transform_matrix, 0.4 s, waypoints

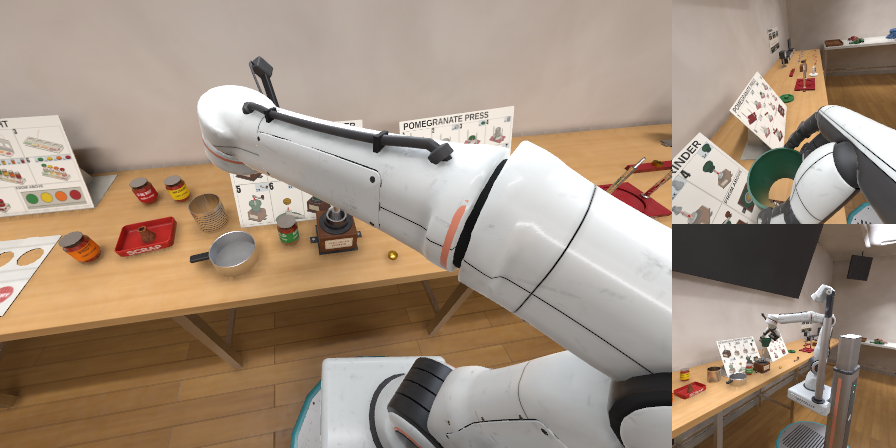R 497 137 1095, 65 1 -76, 3 -100 1, 66, tips 21 7 177, 22 125 178, 9 64 89, -14 61 79, -31 60 72. Base. Head -1 48. Camera 19 156 1426, 67 -1 -74, -2 -100 0
matrix: 0.755 0.031 0.655 0.497 0.029 -0.999 0.014 0.137 0.655 0.009 -0.756 1.095; gripper: 0.066; thumb: 0.021 0.007 0.177; index: 0.022 0.125 0.178; middle: 0.009 0.064 0.089; ring: -0.014 0.061 0.079; little: -0.031 0.060 0.072
base: 0.000 0.000 0.000
head: -0.017 0.839

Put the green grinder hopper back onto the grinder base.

matrix: 0.751 0.032 0.659 0.518 0.031 -0.999 0.014 0.144 0.659 0.010 -0.752 1.033; gripper: 0.051; thumb: 0.022 0.033 0.176; index: 0.023 0.099 0.177; little: -0.030 0.059 0.073
